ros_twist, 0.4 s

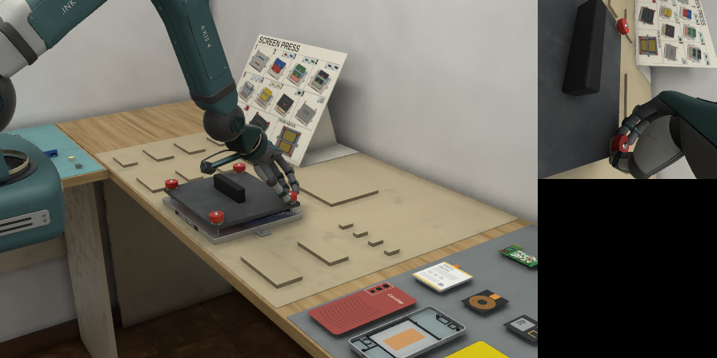R 625 109 55, 37 -34 -87, 70 71 1, 20, tips 15 29 124, 24 64 125, 5 64 125. Base. Camera -45 -924 568, 48 80 -36, 85 -53 -3

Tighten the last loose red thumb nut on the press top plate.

twist: {linear: {x: 0.005, y: -0.002, z: -0.003}, angular: {x: 0.86, y: 0.52, z: -1.10}}
gripper: {position: 0.004}
thumb: {thumb_x: 0.001, thumb_y: 0.002, thumb_z: 0.000}
index: {index_x: -0.002, index_y: 0.002, index_z: 0.000}
middle: {middle_x: 0.001, middle_y: 0.000, middle_z: 0.000}
cmd_vel: {linear: {x: 0.000, y: 0.000}, angular: {z: 0.000}}
